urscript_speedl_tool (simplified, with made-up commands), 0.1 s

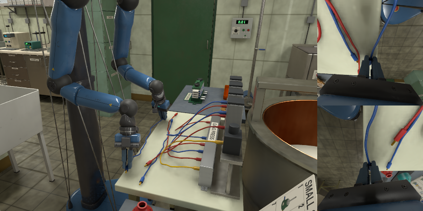R -123 546 736, -2 93 -37, 100 0 -5, 11. L 30 558 1217, 19 93 32, -87 0 49, 11. Base. Camera 584, 0 37 93, 100 0 0

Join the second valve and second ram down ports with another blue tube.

right: speedl(in_tool([-0.032, 0.033, -0.205, -0.16, 0.00, -0.39]), a=5)
right: rq_move(255)
left: speedl(in_tool([-0.044, -0.018, -0.103, 0.18, 0.00, 0.44]), a=5)
left: rq_move(255)
set_base([0.000, 0.000, 0.00])
